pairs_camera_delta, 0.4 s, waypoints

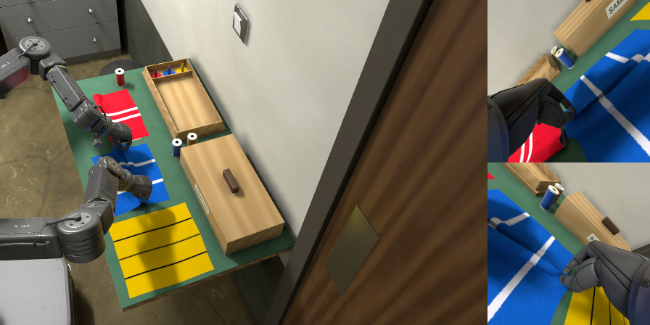R -318 102 1546, -11 62 78, 91 -25 33, 0, tips 13 31 103, 14 43 104, 6 38 53, -8 36 47, -18 35 43. L -398 -47 1653, -11 62 78, -91 25 -33, 0, tips 8 -36 102, 15 -42 104, 5 -38 53, -9 -36 47, -18 -35 43. Base. Camera 1335, 11 -62 -78

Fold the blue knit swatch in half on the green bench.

R: position x=+17 y=-38 z=-41 rotation rx=+0.6 ry=+0.9 rz=-0.6 thumb thumb_x=+1 thumb_y=+11 thumb_z=-4 index index_x=+1 index_y=-9 index_z=-3 middle middle_x=+0 middle_y=+0 middle_z=+0 ring ring_x=+0 ring_y=+0 ring_z=+0 little little_x=+1 little_y=-1 little_z=+1 | L: position x=+18 y=-39 z=-40 rotation rx=+0.4 ry=+0.8 rz=-0.6 thumb thumb_x=+6 thumb_y=-8 thumb_z=-3 index index_x=+1 index_y=+9 index_z=-4 middle middle_x=+0 middle_y=+0 middle_z=+0 ring ring_x=+0 ring_y=+0 ring_z=+0 little little_x=+0 little_y=+0 little_z=+0
